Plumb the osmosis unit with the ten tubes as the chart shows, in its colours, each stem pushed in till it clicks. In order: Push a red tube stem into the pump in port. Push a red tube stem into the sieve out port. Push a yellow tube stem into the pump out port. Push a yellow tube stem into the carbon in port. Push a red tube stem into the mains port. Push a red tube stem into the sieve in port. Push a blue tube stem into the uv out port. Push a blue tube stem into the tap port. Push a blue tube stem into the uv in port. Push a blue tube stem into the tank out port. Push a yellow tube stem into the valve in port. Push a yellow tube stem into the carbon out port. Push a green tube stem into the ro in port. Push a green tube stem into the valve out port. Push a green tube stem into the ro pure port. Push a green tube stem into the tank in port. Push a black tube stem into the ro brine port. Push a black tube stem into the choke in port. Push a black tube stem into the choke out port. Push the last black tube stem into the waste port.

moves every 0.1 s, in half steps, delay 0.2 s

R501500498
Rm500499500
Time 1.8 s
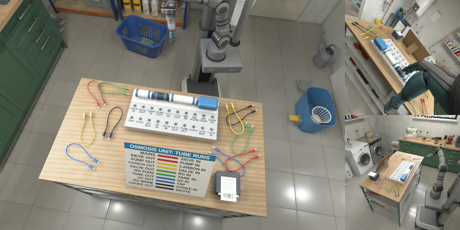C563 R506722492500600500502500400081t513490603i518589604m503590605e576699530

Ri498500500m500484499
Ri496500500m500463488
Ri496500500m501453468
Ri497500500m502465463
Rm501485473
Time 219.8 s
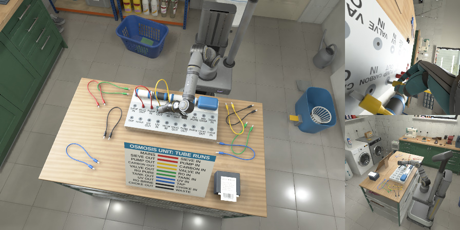C563 R488777407475572565406500465002t512528605i514548606m506538553e542721461

R501496498
R502488499
R502478499
R504476499t504523491i504478490
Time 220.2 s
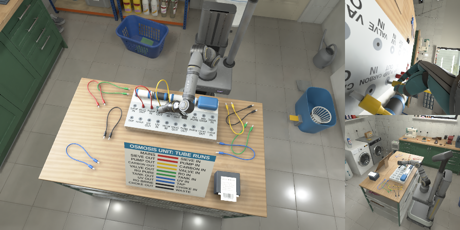C563 R488776407476572565406500465002t514528605i514548606m506538553e542721461

R502484499t502516494i502485494
Rt501514496i502488496
hold
hold
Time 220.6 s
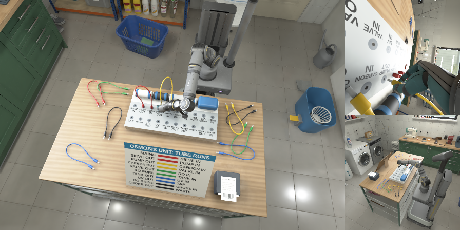C563 R489773406476572565406500465003t516528605i513548606m506538553e543721461

Ri502486495
hold
hold
R502506501t499513496
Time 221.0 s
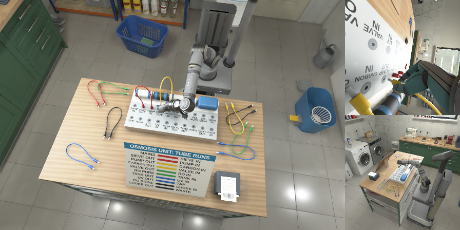C563 R489773406476572565406500465003t516528605i513549606m506538553e543721461

R503514503
R501516504
R497512503
R495508505
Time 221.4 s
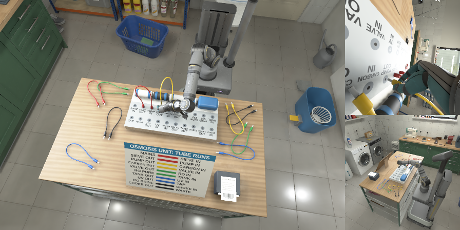C563 R489775407476572565406500465003t516528605i513549606m506538553e543721461

R495506505
R495506505t498513496
R495504503
R494504498
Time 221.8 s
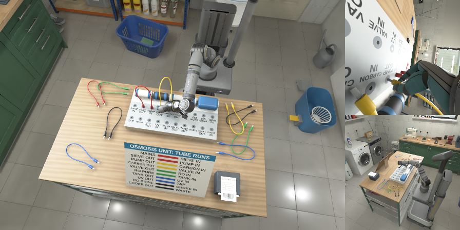C563 R488777408476572565406500465003t516528605i513549606m506538553e543721462

R496502493
R499502489e491510493
R505504489t501515495i503484494e491508493
R505502497t501514496i502486495
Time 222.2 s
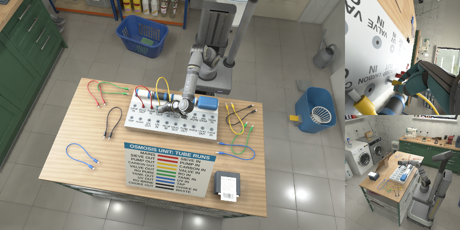C563 R488777407476572565406500465003t513528605i513549606m506538553e542721461

R503500505
R497500512
R493502510
R495502503
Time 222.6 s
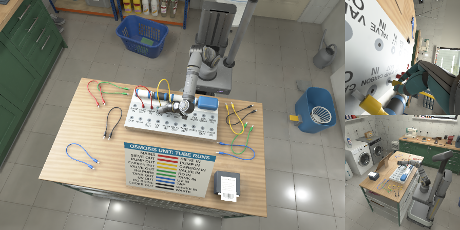C563 R488777407476572565406500465003t514528605i513549606m506538553e542721461

R499500496
hold
Rt501514495
hold
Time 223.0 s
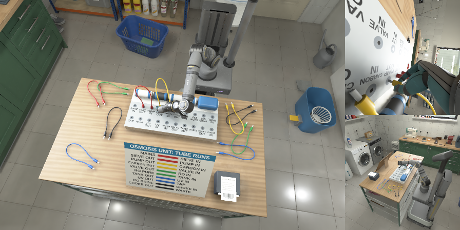C563 R488778407476572565406500465003t513528605i513548606m506538553e541721461

hold
hold
hold
hold
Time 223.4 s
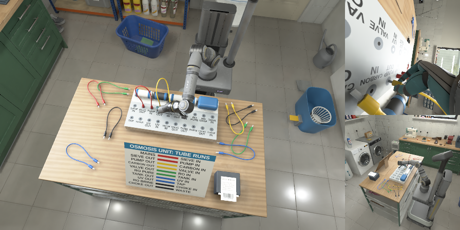C563 R488778407476572565406500465003t513528605i513549606m506538553e541721461

hold
hold
hold
R501506498
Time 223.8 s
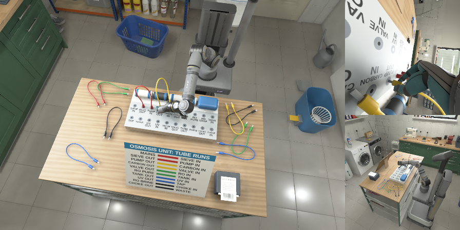C563 R488778407476572565406500465003t513528605i513549606m506538553e541721461

R501512496t502516495i503484494
R501516498i503483493
R500518500t503519493i504480492
R499520502t503522491i504477490
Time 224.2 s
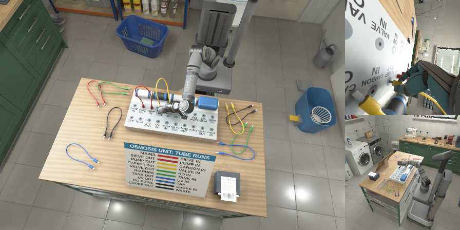C563 R488779406475572565406500465003t513528605i513548606m506538553e541722461

R499520502t504525489i505475488
R499524502t505527488i506472486
R499528502t506529486i507469483
R499530502t505530486i507468482
